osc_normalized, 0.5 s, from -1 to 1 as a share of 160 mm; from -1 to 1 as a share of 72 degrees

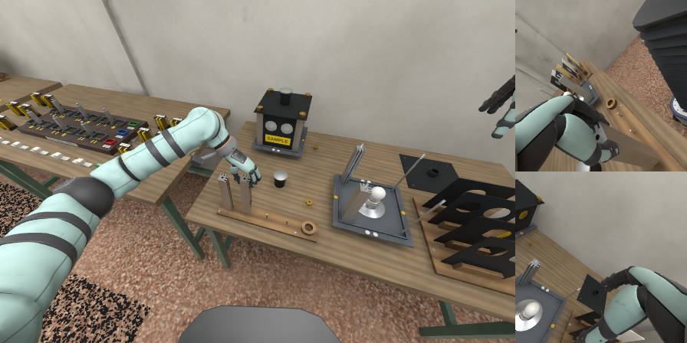R 442 -419 1207, 0 0 -100, 87 -50 0, 81, tips 13 -10 103, 18 89 104, 3 90 105. L 478 52 959, 0 0 -100, 26 97 0, 24, tips 13 -21 104, 18 -57 106, 4 -58 105. Base. Head 2 42. Camera 129 2 1394, 67 3 -74, 3 -100 0

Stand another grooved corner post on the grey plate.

[0.000, 0.000, 0.000, 0.000, 0.000, 0.000, -1.00, 0.000, 0.000, 0.000, 0.000, 0.000, 0.000, 0.000, 0.000, 0.000, 0.016, -0.174, 0.642, 0.000, 0.000, 0.000, 0.78, 0.000, 0.000, 0.000, 0.000, 0.000, 0.000, 0.000, 0.000, 0.000, 0.000, 0.000, 0.000, 0.000, 0.000]
